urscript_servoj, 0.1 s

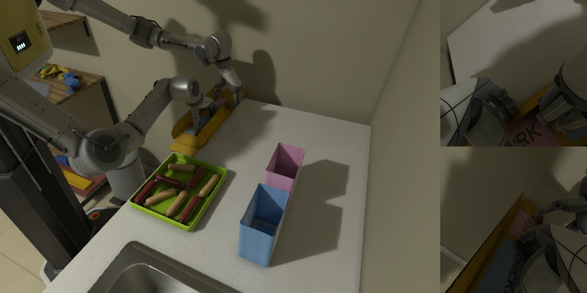R joints 36 11 -58 90 28 -60 9, 570 104 9, 4 -2 -100, 51 86 0, 104, tips 8 -19 127, 23 123 128, 6 124 127, -7 121 126. L joints 41 33 -45 86 48 -80 14, 656 201 48, -33 20 -92, -79 47 38, 47, tips 13 -19 134, 25 -81 135, 6 -83 134, -12 -83 131. Torso joints 916. Base. Camera 575 -757 607, 5 77 -64, 100 -8 -1
servoj([0.6212, 0.1980, -1.0122, 1.5630, 0.4868, -1.0457, 0.1577]) # right
rq_move(0) # right
set_thumb([0.008, -0.019, 0.127]) # right
set_index([0.023, 0.123, 0.128]) # right
set_middle([0.006, 0.124, 0.127]) # right
set_ring([-0.007, 0.121, 0.126]) # right
servoj([0.7221, 0.5779, -0.7786, 1.4980, 0.8422, -1.3956, 0.2474]) # left
rq_move(139) # left
set_thumb([0.013, -0.019, 0.134]) # left
set_index([0.025, -0.081, 0.135]) # left
set_middle([0.006, -0.083, 0.134]) # left
set_ring([-0.012, -0.083, 0.131]) # left
set_torso([0.916])
set_base([0.000, 0.000, 0.0000])

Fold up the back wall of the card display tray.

servoj([0.6116, 0.1894, -1.0174, 1.5162, 0.4854, -1.0291, 0.1593]) # right
set_thumb([0.008, -0.004, 0.131]) # right
set_index([0.025, 0.114, 0.131]) # right
set_middle([0.007, 0.121, 0.129]) # right
set_ring([-0.011, 0.123, 0.126]) # right
servoj([0.7661, 0.5580, -0.7838, 1.4487, 0.8766, -1.4310, 0.2285]) # left
rq_move(175) # left
set_index([0.026, -0.078, 0.136]) # left
set_middle([0.007, -0.077, 0.134]) # left
set_torso([0.914])
set_base([0.000, 0.000, 0.0003])
